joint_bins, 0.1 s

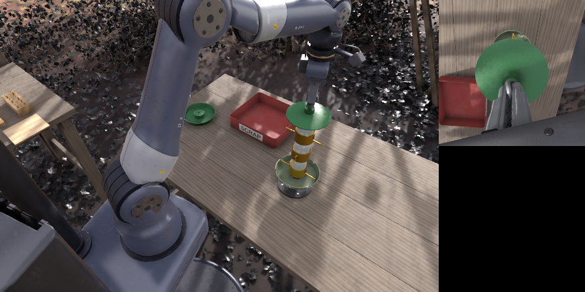R joints 31 35 66 0 80 -127, 495 -262 388, -1 0 -100, -99 -11 1, 5. Torso joints 552. Base. Camera -187 -341 881, 61 34 -71, 43 -90 -6

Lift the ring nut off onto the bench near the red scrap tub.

128 127 127 128 129 128 0 128 128 128 128
